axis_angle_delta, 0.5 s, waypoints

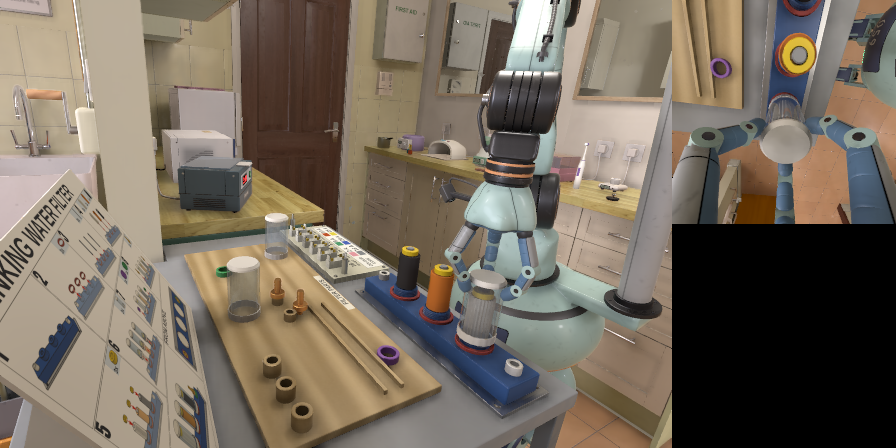R 268 160 142, -1 0 -100, -92 39 1, 47, tips 0 -31 146, 29 18 146, -26 17 146. Base. Camera 719 475 382, -49 -82 -31, -87 50 6

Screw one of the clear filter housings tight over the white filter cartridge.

position: -0.1 0.0 0.0; rotation: -0.01 0.00 -1.00 65.2; gripper: 3.3; thumb: 0.0 2.3 -1.0; index: -3.0 -1.8 -1.6; middle: 2.7 -1.7 -1.5
base: 0.0 0.0 0.0
